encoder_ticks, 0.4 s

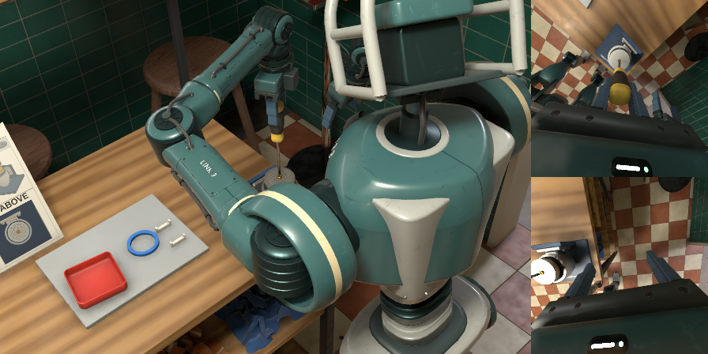R joints 31 56 -30 117 -123 94 35, 447 -298 194, 28 3 -96, 8 -100 0, 90. L joints 90 -3 -79 76 88 -101 -72, 436 -92 311, 0 0 -100, 49 -87 0, 29. Torso joints 484. Base. Camera -403 612 1172, 57 -45 -69, -66 -75 -5
2403,2682,1705,3378,645,3119,2442,90,3077,2014,1147,2912,3046,901,1231,29,484,0,0,2048

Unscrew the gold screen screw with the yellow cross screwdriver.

2399,2683,1704,3378,642,3115,2441,90,3076,2020,1145,2921,3046,908,674,0,486,0,0,2048
